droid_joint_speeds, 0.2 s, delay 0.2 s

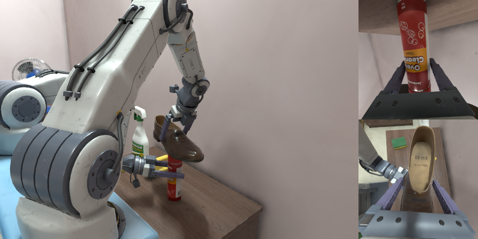R joints -26 43 91 44 35 92, 739 144 1039, 9 49 -87, 98 -19 -1, 80. L joints 15 81 114 131 90 169, 757 123 898, 81 -56 -17, 57 82 0, 61. Torso joints 813. Camera 186 -497 1377, 64 71 -31, 75 -66 3

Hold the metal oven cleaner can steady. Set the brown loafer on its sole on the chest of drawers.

[0.00, 0.00, 0.00, 0.00, 0.00, 0.00, 0.00, -0.01, 0.01, -0.02, 0.00, -0.01, 0.02, 0.35, 0.000]
